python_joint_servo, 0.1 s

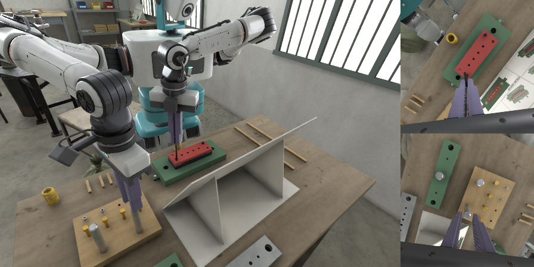R joints 121 38 -124 79 -64 82 102, 537 -277 147, 0 0 -100, -94 -34 0, 25. L joints 119 -6 -103 85 121 -78 47, 365 -106 147, 0 0 -100, 61 79 0, 4. Torso joints 309. Base. Camera 854 -282 539, -72 39 -58, 45 89 4
right.servo_j([2.113, 0.666, -2.159, 1.378, -1.113, 1.439, 1.777])
right.gripper.move(0.025)
left.servo_j([2.076, -0.109, -1.798, 1.486, 2.104, -1.358, 0.821])
left.gripper.move(0.004)
torso.move(0.309)
base.move(0.000, 0.000, 0.000)

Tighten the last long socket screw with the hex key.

right.servo_j([2.114, 0.666, -2.159, 1.377, -1.112, 1.440, 1.777])
left.servo_j([2.018, -0.097, -1.745, 1.487, 2.037, -1.403, 0.351])
left.gripper.move(0.000)
